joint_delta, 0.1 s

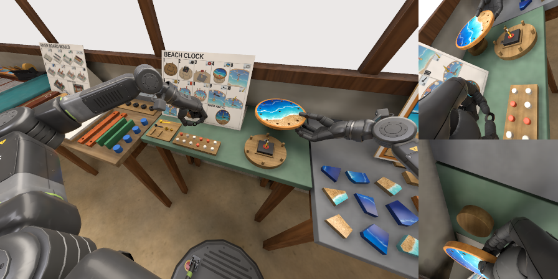R joints 71 43 -58 80 -71 49 -49, 660 -115 885, 42 90 15, 7 13 -99, 6, tips 15 37 124, 20 57 124, 4 58 125, -12 58 121, -27 61 109. L joints 99 68 -83 106 101 -60 -16, 505 255 879, 0 0 -100, -61 79 0, 4, tips 18 -32 107, 18 -59 109, 6 -44 67, -10 -41 59, -22 -40 54. Torso joints 175. Base. Camera 160 33 1252, 59 29 -75, 37 -93 -7

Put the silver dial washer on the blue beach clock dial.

R467550507605518503505494t502528486i501485494m501492497r500497499l500500500 L526428500511460492599496t500498498i500504499m500500500r500500500l501500501 B500500500
